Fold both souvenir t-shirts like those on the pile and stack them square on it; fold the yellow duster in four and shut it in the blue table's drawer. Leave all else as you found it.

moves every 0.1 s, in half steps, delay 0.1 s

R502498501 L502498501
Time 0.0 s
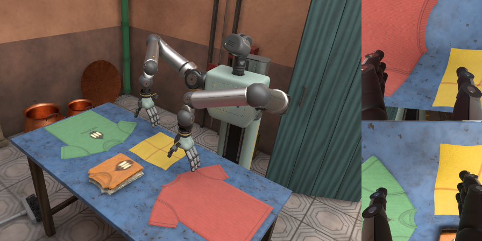C529 R454705616501600500583500445126t500425645i523574647m500574647r477574647e460611686 L507707527499600500416500555126t500576645i523426647m500426647r477426647e577611511

E490497
E466491
E433482
R504498501 E401473
E379467
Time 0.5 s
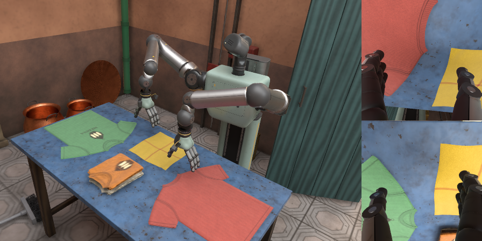C529 R454705616501600500583499445126t500425645i523574647m500574647r477574647e460611686 L507707527500600500416500555126t500576645i523426647m500426647r477426647e577611511

E372465
E383468
E407475
E443484
hold
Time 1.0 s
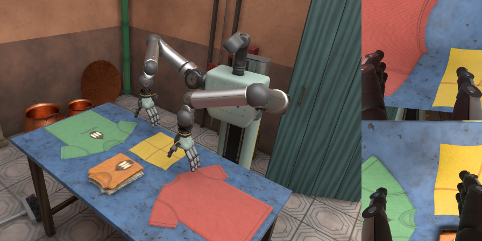C529 R454705616501600500583499445126t500425645i523574647m500574647r477574647e460611686 L507707527500600500417500555126t500576645i523426647m500426647r477426647e577611511

hold
hold
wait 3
E501501
E510501
E527501
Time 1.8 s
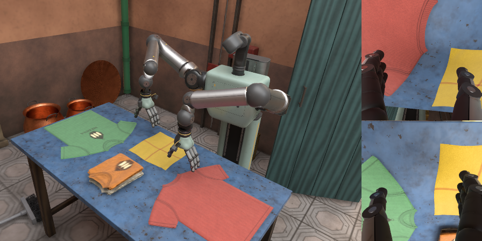C529 R454705616501600500583499445126t500425645i523574647m500574647r477574647e460611686 L507707527500600500416500555126t500576645i523426647m500426647r477426647e577611511

E549501
E573502
E597503
E619504
E638505
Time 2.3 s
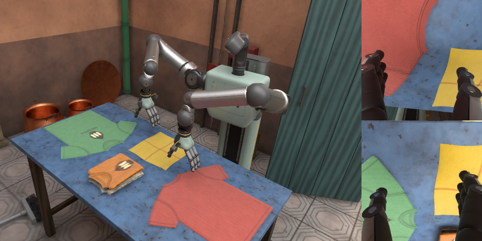C529 R454705616501600500583499445126t500425645i523574647m500574647r477574647e460611686 L507707527500600500416500555126t500576645i523426647m500426647r477426647e577611511

E654505
E666505
E674505
E680506
E682506
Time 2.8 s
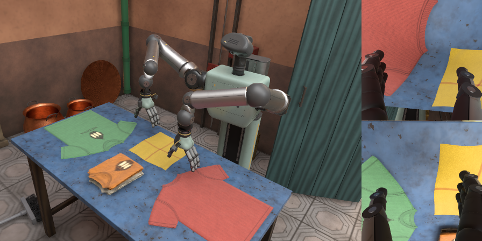C529 R454705616501600500583499445126t500425645i523574647m500574647r477574647e460611686 L507707527500600500416500555126t500576645i523426647m500426647r477426647e577611511

E679506
E671506
E662505
E647505
E630504
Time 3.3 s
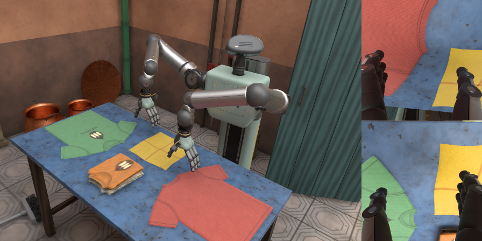C529 R454705616501600500583499445126t500425645i523574647m500574647r477574647e460611686 L507707527500600500416500555126t500576645i523426647m500426647r477426647e577611511

E609503
E586503
E562502
E537501
hold
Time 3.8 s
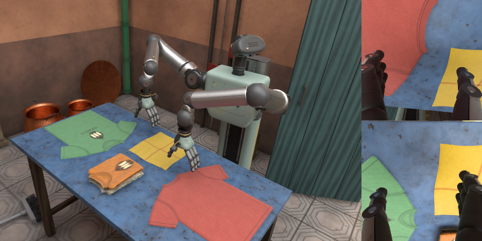C529 R454705616501600500583499445126t500425645i523574647m500574647r477574647e460611686 L507707527500600500416500555126t500576645i523426647m500426647r477426647e577611511

hold
hold
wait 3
E499501
E486503
E460507
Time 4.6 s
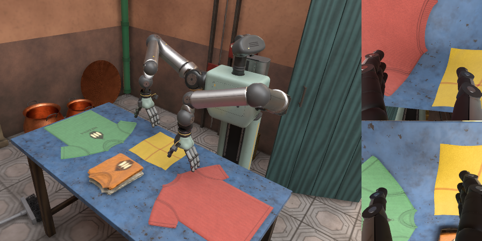C529 R454705616501600500583499445126t500425645i523574647m500574647r477574647e460611686 L507707527500600500416500555126t500576645i523426647m500426647r477426647e576611511

E428512
E397517
E373521
E359524
E358524
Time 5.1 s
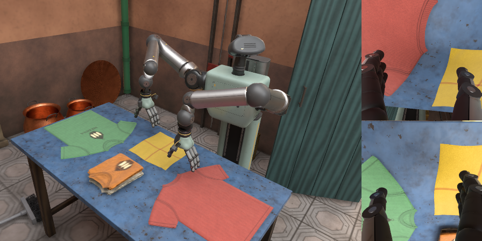C529 R454705616501600500583499445126t500425645i523574647m500574647r477574647e460611686 L507707527500600500416500555126t500576645i523426647m500426647r477426647e577611511

E368522
E391518
E423513
hold
hold
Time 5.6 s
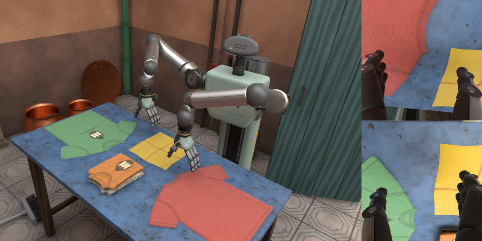C529 R454705616501600500583499445126t500425645i523574647m500574647r477574647e460611686 L507707527500600500416500555126t500576645i523426647m500426647r477426647e577611511

hold
hold
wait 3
R503496501
R503488501e499492498 L503490501e498492501
R503478501e498480496 L503478501e498480501
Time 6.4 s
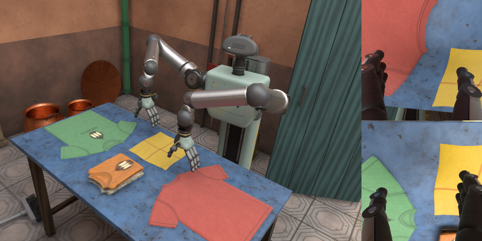C529 R454705616501600500583499445126t500425645i523574647m500574647r477574647e460611686 L507707527500600500416500555126t500576645i523426647m500426647r477426647e577611511

R503466501e496468497 L503466501e497470499
R503456501e496460497 L504456500e498460501
R503450501e500456500 L504450500e499454503
R503448501e502456499 L503448501e499456503
R503452501e501458497 L503452501e498458501
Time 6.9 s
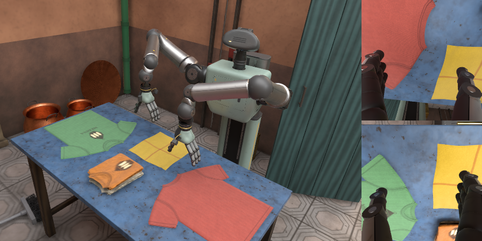C529 R454695616501600500583499445126t500425645i523574647m500574647r477574647e460601686 L507698527499600500416500555126t500576645i523426647m500426647r477426647e577601511

R503456501e499460498 L503458501e498460501
R503462501e496462497 L503462501e496464500
R503460501e496460497 L503460501e496462500
R503458501e496460497 L503458501e498460501
R503456501e499460498 L503458501e498460501
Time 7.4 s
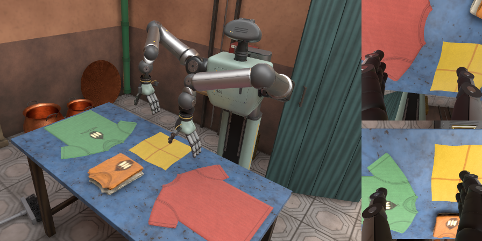C529 R454683615501600500583499445126t500425645i523574647m500574647r477574647e460590686 L507686527499600500417500555126t500576645i523426647m500426647r477426647e577590511

R504456503e499460498 L504458503e498460501
R503458501e499460498 L503458501e498462501
R503460501e498462496 L503460501e498462501
R503462501e496464497 L503462501e498464501
R503460501e496464497 L503460501e497464499
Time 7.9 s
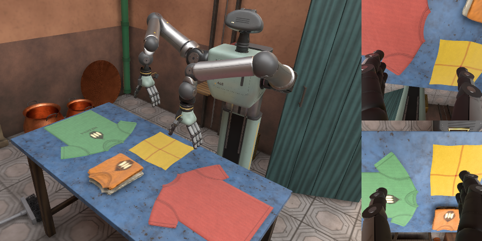C529 R454672615501600500583499445126t500425645i523574647m500574647r477574647e460579686 L507674527499600500416500555126t500576645i523426647m500426647r477426647e577579511

R503460501e496462497 L503460501e497462499
R503458501e496458497 L504458500e498460501
R504464503e496462497 L504464500e496464500
R504472503e494468497 L503472501e495470498
R503484501 L503486501e496484500
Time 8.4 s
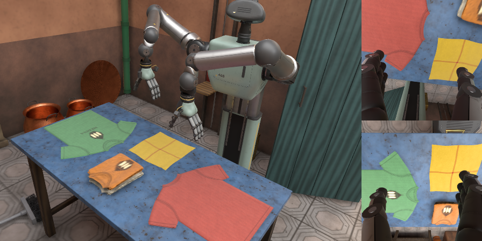C529 R454662616501600500583499445126t500425645i523574647m500574647r477574647e460568686 L507664527499600500416500555126t500576645i523426647m500426647r477426647e577568511

hold
L503498501
hold
hold
hold
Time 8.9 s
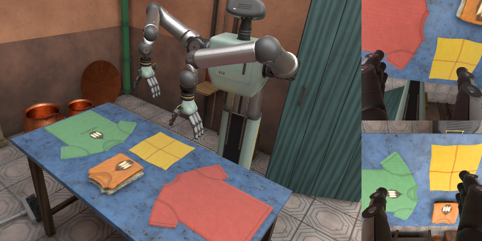C529 R453660616501600500583499445126t500425645i523574647m500574647r477574647e460566686 L507662527500600500416500555126t500576645i523426647m500426647r477426647e577566511

B499504499
B496514495
B491529490
B488543486
R517490497 B485552483
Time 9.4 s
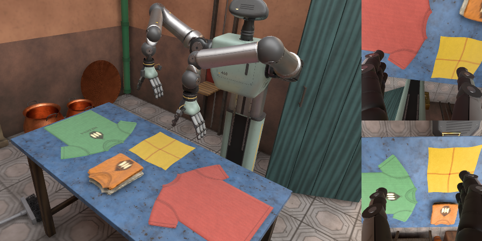C529 R460661616501600500582499443126t500425645i523574647m500574647r477574647e467566686 L512663526500600500418500557126t500576645i523426647m500426647r477426647e581566509

B485554482
B485552483
B488543485
B491531489
B495517494
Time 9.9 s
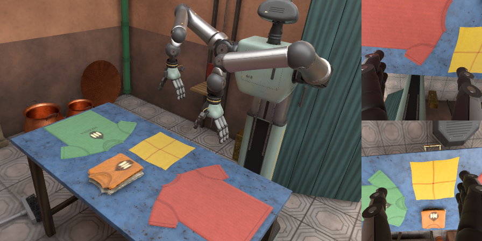C529 R489659614500600500579500438126t500425645i523574647m500574647r477574647e498566684 L535662521499600500421499562126t500576645i523426647m500426647r477426647e601566500

hold
hold
hold
hold
hold
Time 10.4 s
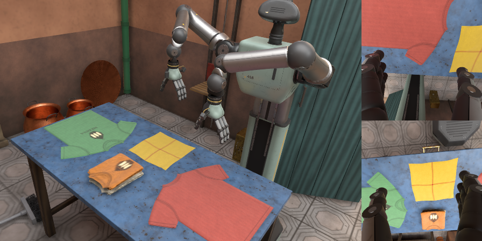C529 R489660614501600500578499438126t500425645i523574647m500574647r477574647e503566684 L535663522500600500422500562126t500576645i523426647m500426647r477426647e603566499

hold
hold
hold
hold
hold
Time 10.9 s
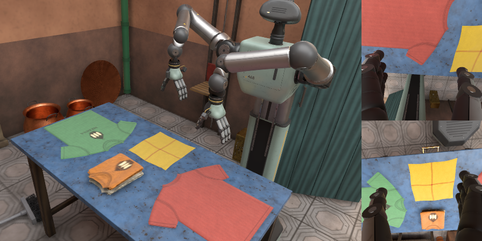C529 R491660614501600500578499438126t500425645i523574647m500574647r477574647e503566684 L536662521499600500422500562126t500576645i523426647m500426647r477426647e604566499

L516498492500494500500t500496500i500504500m500504500r500504500
L530498483500488500500t500493500i500507500m500507500r500507500
L536500479500484500500t500490500i500509500m500509500r500509500
L538500477500484500500t500490500i500510500m500510500r500510500
L540502476500482500500t500491500i500510500m500510500r500510500
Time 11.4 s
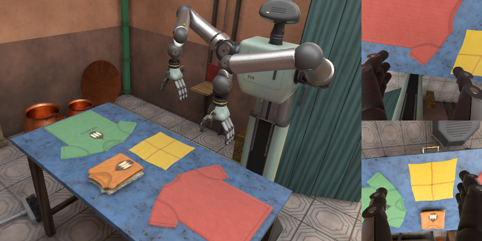C529 R491660614501600500578499438126t500425645i523574647m500574647r477574647e503566684 L542663518500600500416500555115t500567645i523435647m500435647r477435647e608566495

L541502475500480500500t500492500i500510500m500511500r500511500
L546504472500478500500t500494500i500511500m500511500r500511500
L549506473500476500500t500494500i500511500m500511500r500511500
L550508470500474500500t500493500i500511500m500511500r500511500
L550510470500474500500t500492499i500511500m500511500r500511500
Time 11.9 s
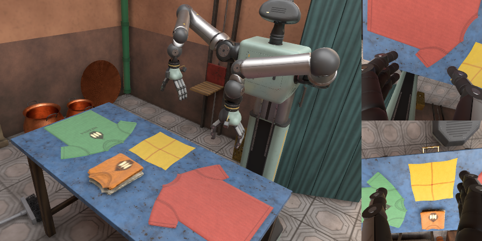C529 R490660614501600500578499438126t500425645i523574647m500574647r477574647e503566684 L553664510499600500407499536088t500557646i523451647m500451647r477451647e619568488

L550514470500474500500t500491499i500511500m500511500r500511500
L550514470500472500500t500491500i500512500m500512500r500512500
L550516470499470498500t500490500i500512500m500512500r500512500
L550518470499470498500t500490500i500505500m500505500r500505500e539510484
L550522470500470500500t500490500i500505500m500505500r500505500e542512484
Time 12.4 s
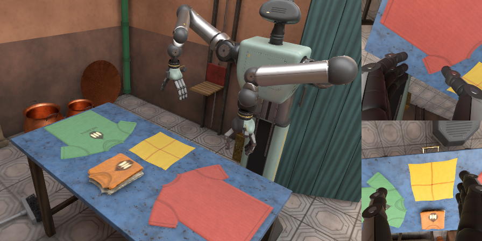C529 R491660614501600500578499438126t500425645i523574647m500574647r477574647e503566684 L566668501500600500401500510059t500545645i523468647m500468647r477468647e631572481

L546522472500470500500t500490500
L547526474500470500500t500489500
L545528473500468500500t500497499i500503499m500503499r500503499
L543528474500468500500t500489497i500507498m500507498r500507498
L541530475500470500500t500497500i500501500m500500499r500500499
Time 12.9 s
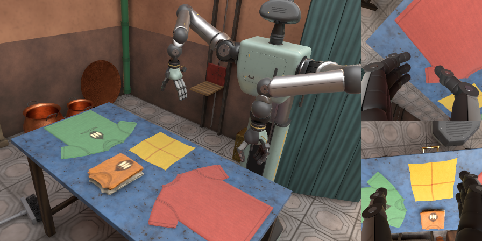C529 R491660614501600500578499438126t500425645i523574647m500574647r477574647e503566684 L578676494500600500402500480043t500533645i523472646m500473646r477473646e643576477

L538532477500470500500t500496500i500501500m500501500r500501500
L536534479499468498500t500501501i500497501m500497501r500497501
L535534480499470498500
L533534481498470501500
L530534483498470501500
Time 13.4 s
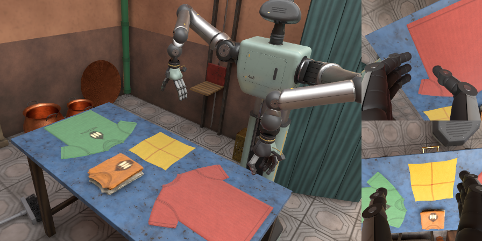C529 R491660614501600500578499438126t500425645i523574647m500574647r477574647e503566684 L587685487500600500412500453039t500530645i523473647m500473646r477473646e652583474

L526534485500472500500
L524534486500474500500e515518497
L523534487500476500500e515514497
L521536488500478500500
L519538490500484500500
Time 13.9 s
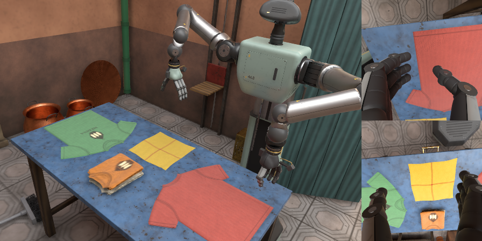C529 R491660614501600500578499438126t500425645i523574647m500574647r477574647e503566684 L594695483500600500427500432039t500530645i523472647m500473647r477473647e658589473

L518544491500488500500
L513548494498490501500
L511550495498490501500
L511546495500492500500
L509542496500494500500
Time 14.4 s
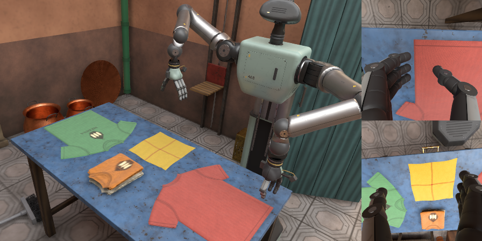C529 R491660614501600500578499438126t500425645i523574647m500574647r477574647e503566684 L597708481500600500435500424039t500530645i523472647m500472647r477472647e659597472

L508534497498494501500
L506520498
hold
hold
L501498502
hold
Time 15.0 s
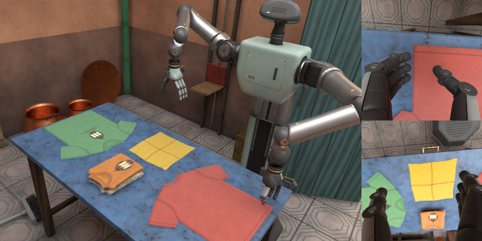C529 R491660614501600500578499438126t500425645i523574647m500574647r477574647e503566684 L598714480500600499437500422039t500530645i523472647m500472647r477472647e659601472

hold
hold
L504498502
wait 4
R503500501
R505504497496500498500
R507510493494500494500e492522505
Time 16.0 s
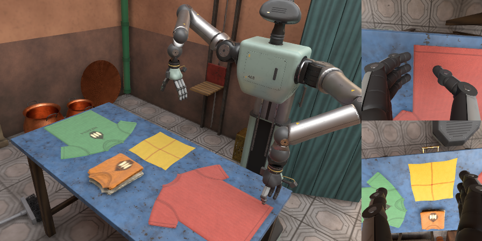C529 R491660614501600500578499438126t500425645i523574647m500574647r477574647e503566684 L599714480500600499437500422039t500530645i523472647m500472647r477472647e659601472

R509514489493502493500e487532506
R510518486490502492500e487540506
R513522480489500491500e484546508
R517524472488500489500e480552506
R523528466485500488500e479562502
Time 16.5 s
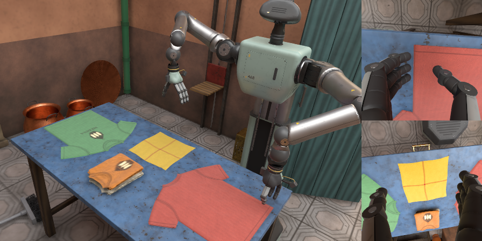C529 R493665609509599491577487438126t500425645i523574647m500574647r477574647e500574686 L599714480500600499437500422039t500530645i523472647m500472647r477472647e659601472

R526530459484498487500e478568500
R530532451483496485500e476574492
R536532443482494483500e473580482
R542530436482490483500e471582474
R551530428482488483500
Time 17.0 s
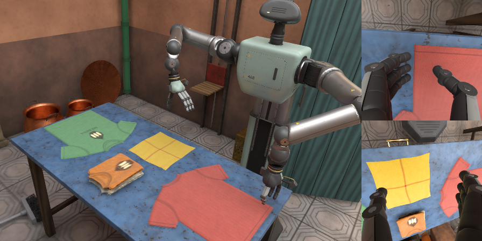C529 R502674595524594477576467444126t500425645i523574647m500574647r477574647e494593685 L599714480500600499437500422039t500530645i523472647m500472647r477472647e659601472

R558528421483486485500
R563524418485482484500e468578440
R570518413486478485500e467572424
R576514412485476488500e469564413
R582512417487474492500e473552408
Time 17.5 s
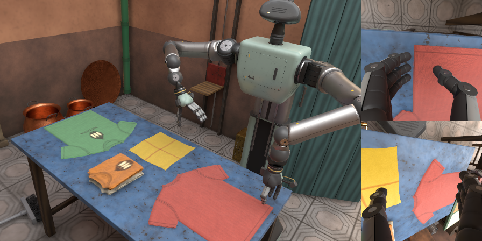C529 R519681572542585469578449463126t500425645i523574647m500574647r477574647e485614670 L599714480500600499437500422039t500530645i523472647m500472647r477472647e659601472

R587508421488472493500e475540397
R590506426491468497500e478530387
R590506433491466501500e484516381
R587506440492466505500e491504377
R584506449494466509500e496492378 L501498502
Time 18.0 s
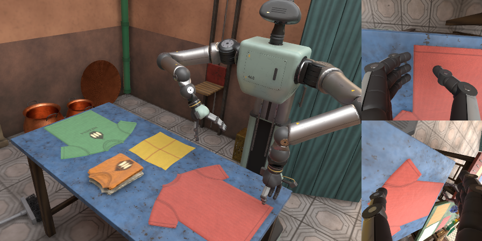C529 R543684551553581476583444493126t500425645i523574647m500574647r477574647e479624642 L599714480500600499437500422039t500530645i523472647m500472647r477472647e660601472

R577510461496466512500e503480381
R567514470498466516500e510468384
R557514477498466518500e517460388
R546518482497468521500e523454396
R534520487498470523500e528452405
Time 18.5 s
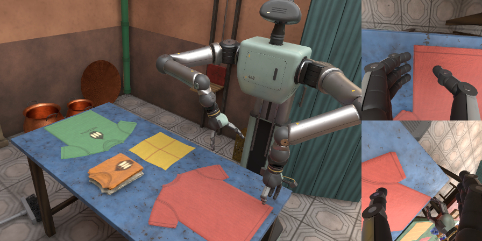C529 R561688541547588490587456522126t500425645i523574647m500574647r477574647e481617609 L599714480500600499437500422039t500530645i523472647m500472647r477472647e659601472

R523522492499472524500e533446411
R510522493500474526500e537446421
R501520494500476526500e538446430 Le496502498
R492518496498480526500e538446441
R486514497498482526500e535452451
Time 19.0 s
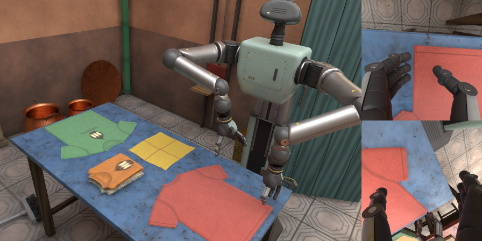C529 R565694539525597499586478545126t500425645i523574647m500574647r477574647e490603586 L599714480500600500437500422039t500530645i523472647m500472647r477472647e659601472

R482512495498484523500e540460455
R481512496500486522500e532462462
R479508497500488519500e532466469
R481504496498490516500e528470477
R484502498499494513500e518480483
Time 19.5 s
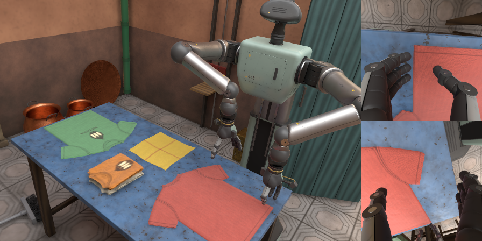C529 R559698537506600501582495557126t500425645i523574647m500574647r477574647e500591574 L599715480500600500437500422039t500530645i523472647m500472647r477472647e659601472

R488500500498496508500e514486488
R493502500
R497500502501498502500
hold
hold
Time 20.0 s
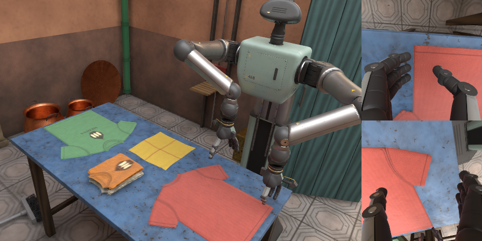C529 R557698536500600501580500560126t500425645i523574647m500574647r477574647e503588572 L599714480500600500437500422039t500530645i523472647m500472647r477472647e659601472

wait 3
R501498504
hold
hold
R499504503t500501500i500499500m500499500r500499500
R499508503t500505500i500495500m500495500r500495500
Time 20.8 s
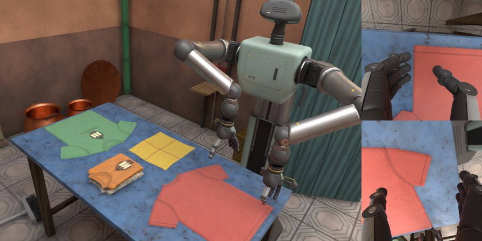C529 R557698537500600501580500560126t500425645i523574647m500574647r477574647e503588571 L599714480500600500437500422039t500530645i523472647m500472647r477472647e659601472

R499512503t500508500i500492500m500492500r500492500
R499516503t500510500i500490500m500490500r500490500
R501518504t500510500i500490500m500490500r500490500
R501520504t500508500i500490500m500490500r500490500
R499520503498500501500t500507499i500490499m500490499r500490499
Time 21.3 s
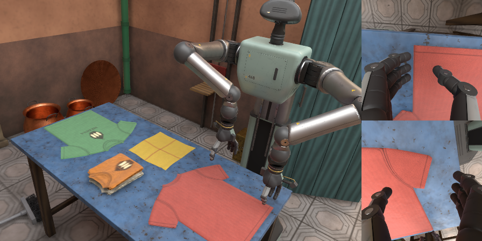C529 R557702537500600501580499560109t500436646i523562647m500562647r477562647e503591571 L599714480500600500437500422039t500530645i523472647m500472647r477472647e659601472

R499522503t500506499i500489499m500489499r500489499
R499522503t500506500i500489500m500489500r500489500
R498522501t500507499i500489500m500489500r500489500
R499520503t500508499i500489500m500489500r500489500
R501520504t500509500i500489500m500489500r500489500
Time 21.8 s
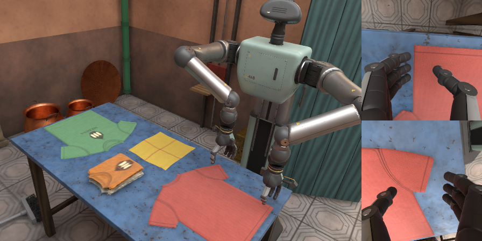C529 R557708536500600500580500560084t500445645i523546647m500546647r477546647e504595570 L599714480500600500437500422039t500530645i523472647m500472647r477472647e659601472

R501518502t500510500i500489500m500489500r500489500
R500516500t500510500i500489500m500489500r500489500
R499514503t500510500i500495500m500495500r500495500
R499510503t500510500i500495500m500495500r500495500
R499504503t500511500
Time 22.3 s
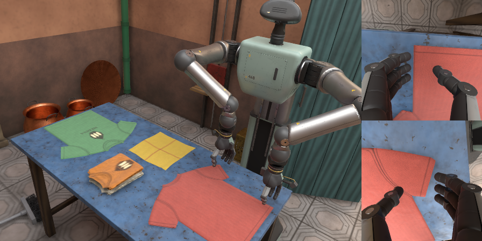C529 R557713537500600500580500560056t500458645i523531647m500531647r477531647e504599569 L599714480500600500437500422039t500530645i523472647m500472647r477472647e659601472

Rt500502500i500499500m500499500r500499500
R499500503t500510498i500494499m500494499r500494499
Rt500502500i500499500m500499500r500499500
Rt500505500
Rt500508499i500498500m500498500r500498500
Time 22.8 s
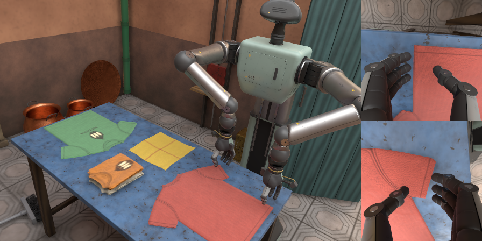C529 R557714536500600500580500560040t500468644i523526646m500526646r477526646e504600569 L599714480500600500437500422039t500530645i523472647m500472647r477472647e659601472

R499498503497502499500t500502500i500502500m500502500r500502500 L498500501
R498498501497504499500 L497502499
R496500501500506500500t500498501 L497506499
R494504499500508500500 L496508498
R493506497500508500500e500504500 L496510498
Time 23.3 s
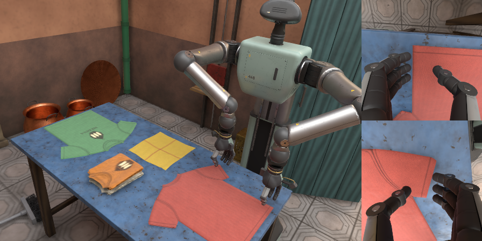C529 R556714536500600499582501557039t500471645i523528646m500528646r477528646e504600569 L598715479500600500437500422039t500530645i523472647m500472647r477472647e659601472

R493508497500508500500e503504498 L496512498
R494510499500510500500 L496512498
R497512499500510500500 L497512499
R497514499500510500500 L497512499
R498516501500510500500 L498512501
